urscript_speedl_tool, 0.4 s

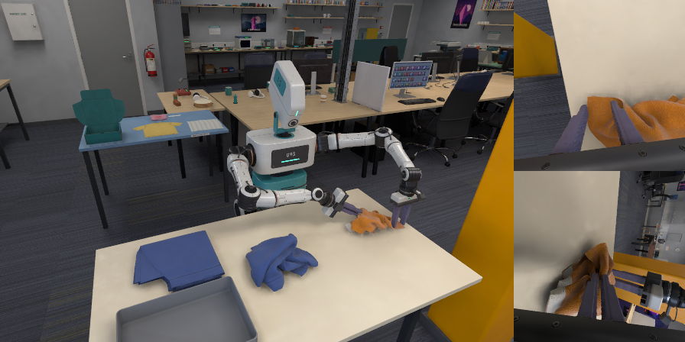R 479 810 1159, 86 48 15, 47 -88 8, 7. L 670 858 1144, 0 100 0, -92 0 -39, 45. Base. Camera 1635, 0 46 89, 100 -1 0

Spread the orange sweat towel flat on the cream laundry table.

speedl(in_tool([0.000, 0.000, 0.000, 0.00, 0.00, 0.00]), a=5) # right
rq_move(240) # right
speedl(in_tool([-0.002, -0.001, 0.007, 0.01, -0.01, 0.00]), a=5) # left
rq_move(175) # left
set_base([0.000, 0.000, 0.000])
